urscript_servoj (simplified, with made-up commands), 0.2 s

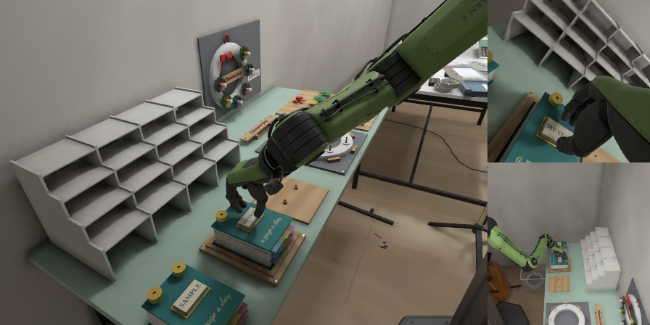R joints -3 39 93 -88 78, 388 -499 95, -10 -4 -99, 21 -98 2, 25, tips 15 27 125, 24 67 126, 7 67 126, -10 40 66. Torso joints 846. Base. Camera 719 -131 518, -56 -64 -53, -73 68 -5
servoj([-0.0470, 0.6745, 1.6185, -1.5339, 1.3651])
rq_move(189)
set_thumb([0.015, 0.027, 0.125])
set_index([0.024, 0.067, 0.126])
set_middle([0.007, 0.067, 0.126])
set_ring([-0.010, 0.040, 0.066])
set_torso([0.846])
set_base([0.000, 0.000, 0.0000])

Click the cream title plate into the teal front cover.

rq_move(212)
set_thumb([0.015, 0.032, 0.125])
set_index([0.024, 0.060, 0.126])
set_middle([0.007, 0.061, 0.126])
set_ring([-0.010, 0.040, 0.065])
set_base([0.000, 0.000, 0.0003])
